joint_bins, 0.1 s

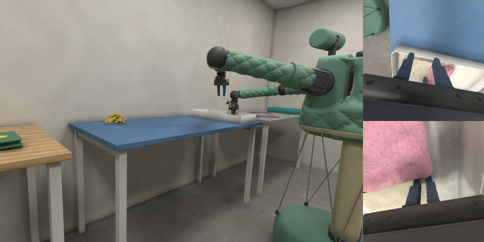R joints 88 39 -97 99 86 -82 -120, 801 -140 823, 0 0 -100, 0 -100 0, 12. L joints 107 49 -98 111 -75 83 -29, 725 177 1033, 0 -14 -99, 100 1 0, 39. Torso joints 581. Base. Camera -240 1547 1040, 71 -69 -14, -69 -72 4

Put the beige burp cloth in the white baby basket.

128 128 128 128 128 128 128 43 128 128 128 128 128 128 128 92 128 128 128 128
